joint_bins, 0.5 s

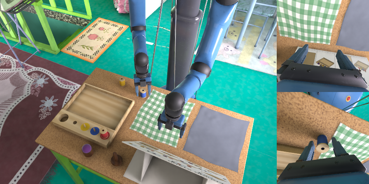R joints -29 -19 121 1 -90 -1, 323 -78 31, 17 11 -98, -50 87 1, 59. L joints -6 20 94 0 -114 6, 540 167 117, 0 0 -100, 0 100 0, 94. Torso joints 672. Base. Camera 1081 304 1056, -56 -31 -77, -44 90 -4

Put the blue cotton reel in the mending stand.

128 128 126 128 130 128 51 128 128 128 128 128 128 255 128 128 128 128
